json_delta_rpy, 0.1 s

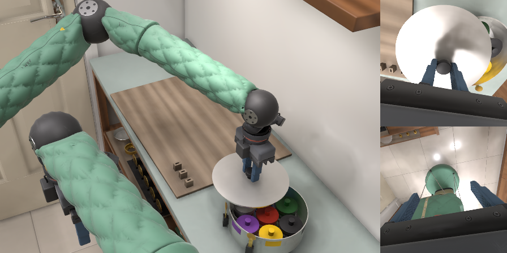R 348 -101 261, 0 0 -100, 0 -100 0, 110. L 809 -49 131, 0 0 -100, 0 -100 0, 29. Base. Camera 283 -725 975, 35 69 -63, 89 -45 1

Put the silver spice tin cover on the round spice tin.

{"right": {"position": {"x": 0.0, "y": 0.5, "z": 0.0}}, "left": {"position": {"x": 0.8, "y": -10.4, "z": -0.1}, "grip": 0.00}}
